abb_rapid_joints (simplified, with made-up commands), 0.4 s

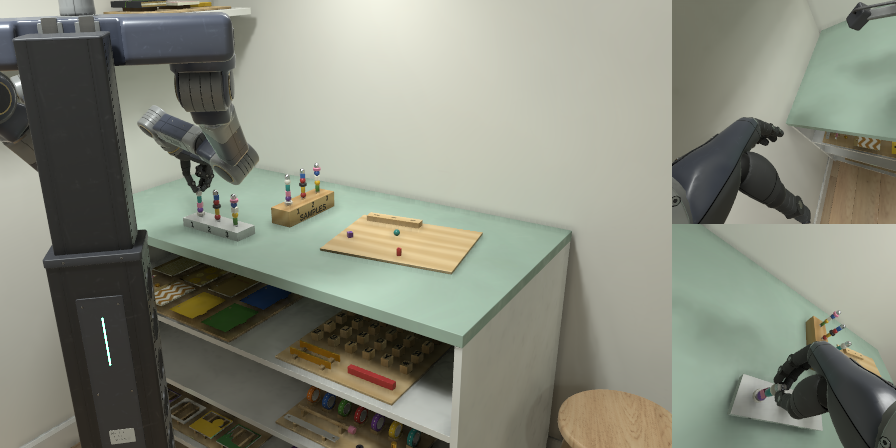R joints 9 47 -53 68 -1 -103 93, 574 -150 119, 0 0 -100, 49 -87 -1, 5, tips 12 38 124, 24 58 125, 6 58 125, -10 42 57, -22 41 51. L joints -44 40 52 112 -24 -98 -24, 495 183 245, 0 0 -100, -100 0 0, 96, tips 15 12 123, 21 -106 124, 4 -106 125, -13 -107 122, -28 -104 102. Torso joints 661. Base. Camera -1255 -245 683, 92 -15 -36, -17 -98 -2
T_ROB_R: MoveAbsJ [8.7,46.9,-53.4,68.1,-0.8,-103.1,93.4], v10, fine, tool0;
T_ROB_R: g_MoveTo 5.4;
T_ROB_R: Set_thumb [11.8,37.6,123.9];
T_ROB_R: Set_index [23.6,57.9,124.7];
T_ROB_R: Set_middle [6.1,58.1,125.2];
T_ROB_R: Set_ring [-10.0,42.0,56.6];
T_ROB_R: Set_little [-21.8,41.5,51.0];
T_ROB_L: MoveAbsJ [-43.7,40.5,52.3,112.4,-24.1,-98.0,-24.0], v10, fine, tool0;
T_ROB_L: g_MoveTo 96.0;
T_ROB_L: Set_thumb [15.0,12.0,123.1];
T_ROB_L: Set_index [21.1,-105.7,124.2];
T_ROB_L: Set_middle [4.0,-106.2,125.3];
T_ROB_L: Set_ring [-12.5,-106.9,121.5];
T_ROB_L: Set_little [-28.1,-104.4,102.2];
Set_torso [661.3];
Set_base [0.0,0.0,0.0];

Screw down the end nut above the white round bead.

T_ROB_R: MoveAbsJ [4.1,48.9,-50.0,62.3,-1.3,-107.3,101.3], v60, fine, tool0;
T_ROB_R: g_MoveTo 0.0;
T_ROB_R: Set_thumb [19.1,54.5,117.8];
T_ROB_R: Set_index [21.9,49.5,122.0];
T_ROB_R: Set_middle [5.8,48.9,120.7];
T_ROB_R: Set_ring [-10.0,42.5,56.1];
T_ROB_R: Set_little [-21.3,41.5,50.8];
T_ROB_L: MoveAbsJ [-43.7,40.5,52.3,112.5,-24.0,-98.1,-24.1], v10, fine, tool0;
